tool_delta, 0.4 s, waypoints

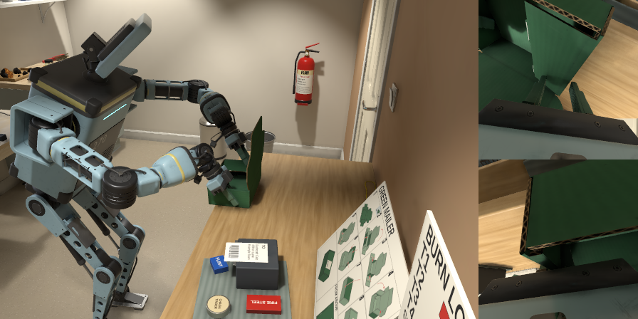R -12 739 1140, 58 81 -13, 22 0 98, 9. L 37 690 1351, 52 75 -41, 22 34 91, 45. Base. Camera 1605, 0 45 89, 100 0 0

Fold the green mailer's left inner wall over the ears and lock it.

R501502501499498499491 L520511526473501519496 B500500500
